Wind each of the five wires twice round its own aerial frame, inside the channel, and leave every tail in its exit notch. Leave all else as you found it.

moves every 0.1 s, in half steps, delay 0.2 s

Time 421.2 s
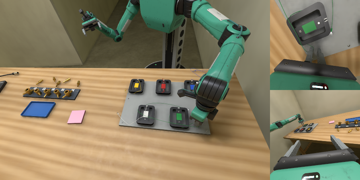C547 R408599492534516407406514468110e431659590 L547641318499600499570502572016e599589396

L486486493499512498500
L489480495500506500500
L494476499
L498476501
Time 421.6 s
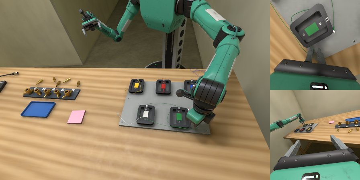C547 R408599492534516407406514468110e431659590 L543640315499600498579502561016e593588396

L498474501
L498476501
L499484503
hold
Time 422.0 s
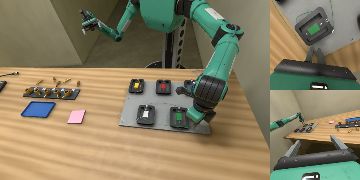C547 R408599492534516407406514468110e431659590 L543635315499600499580502560016e591586395

hold
hold
L492482503496542501500
L479466504493582500500
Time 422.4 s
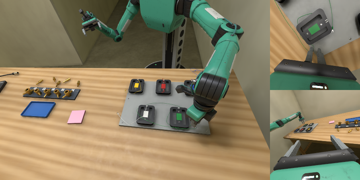C547 R408599492534516407406514468110e431659590 L542634315499600499580502560016e591585395

L465454509490594499500
L453452512487596499500
L441460516483596499500
L431472519483598499500
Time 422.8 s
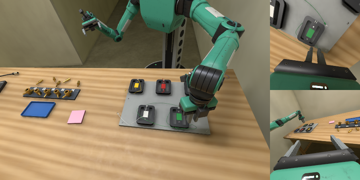C547 R408599492534516407406514468110e431659590 L537627315497600494600503506016e590583395

Re500500500 L426484523482596495500e482490498
L420490524481596493500
L418492526482596491500
L420496527482594488500
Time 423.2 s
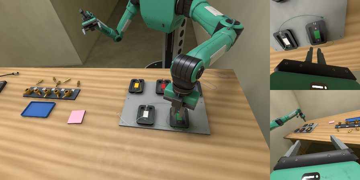C547 R408599492534516407406514468110e431659590 L521622319492599485577497437016e588581395

L420500527486594486500
L422502528487596484500
L433504526488596482500
L442506524489594481500
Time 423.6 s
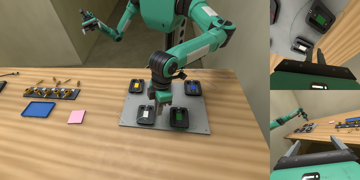C547 R408599492534516407406514468110e431659590 L503622324489597480515482403016e581580395

L454508521489594481500
L465510519489592483500
L478508514490576485500
L491504508492558488500
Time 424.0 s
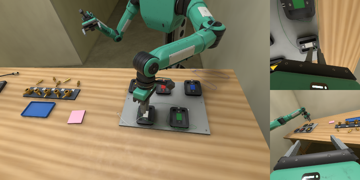C547 R408599492534516407406514468110e431659590 L490624329489597480444478420016e571580395

L498502504496540493500
L502502503498524497500
L502500503499512498500
L501498502499504498500
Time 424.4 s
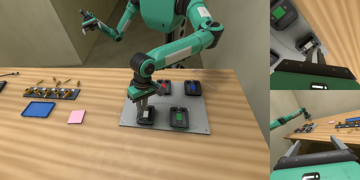C547 R408599492534516407406514468110e431659591 L488625330488597480416480450016e569580395

L501498502
L501498502500500500500
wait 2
L492512506508504494497
L484526508517508489500
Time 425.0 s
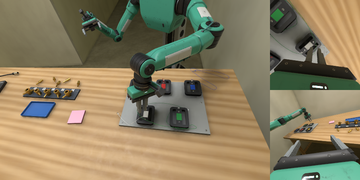C547 R408599492534516407406514468110e431659591 L488626330489597480414480453016e569581395

L478532507520510487500
R499500503 L483528507518508488500
L490524507510504493500
L498518504
